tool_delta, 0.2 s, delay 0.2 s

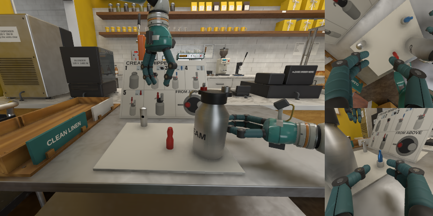R 205 165 368, -77 11 62, 63 0 78, 36, tips 0 -28 144, 12 25 146, -12 25 145. L -12 36 417, 0 100 0, 75 0 -66, 45, tips 0 32 146, 12 -30 147, -12 -30 146. Base. Head 25 17. Camera 224, 0 29 96, 100 0 0

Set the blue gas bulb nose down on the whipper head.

R492508531503500500506t500498501i500504501m500504502 L499434537500501421501t500501500i500499500m500499500 B500500500 E499500
